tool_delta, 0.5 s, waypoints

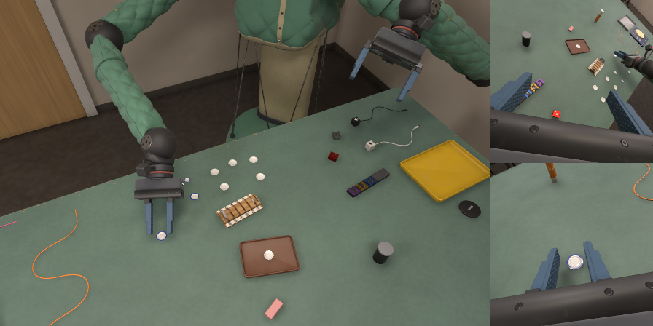R -204 735 422, 4 50 -86, -100 0 -5, 36. L 312 500 671, -47 57 -67, -88 -22 43, 110. Camera 766, 0 76 65, 100 0 0

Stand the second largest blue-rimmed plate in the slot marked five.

R486501507500500500500 L500500500500500500500
